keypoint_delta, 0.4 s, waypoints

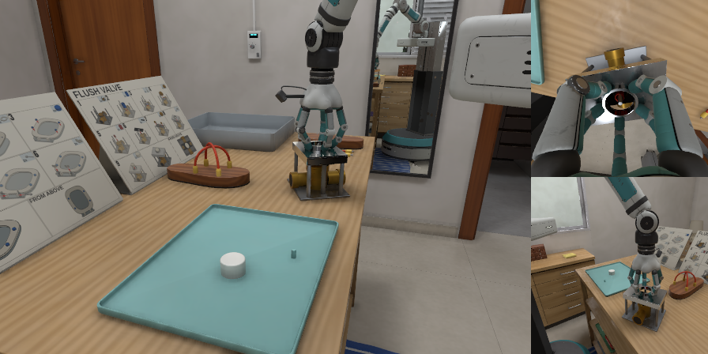R 134 243 908, 0 100 0, 82 0 57, 51, tips 0 -33 146, 33 -10 146, 20 28 146, -19 27 146, -31 -10 146. Base. Camera 372, 0 35 94, 100 1 0

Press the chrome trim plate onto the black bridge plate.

R500500500488501492511501508t500493500i507498500m505506500r495507500l491497500 B500500500
